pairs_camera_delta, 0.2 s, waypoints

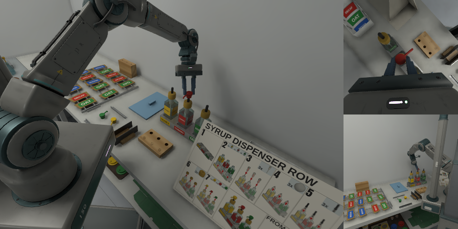R 78 -101 774, 4 97 25, -98 10 -20, 28. Base. Camera 648, 6 -76 -64

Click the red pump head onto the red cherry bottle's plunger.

position x=-1 y=+9 z=+8 rotation rx=+0.1 ry=-0.1 rz=+0.1 grip=-27 | base forward=+0 left=+0 turn_left=+0.0
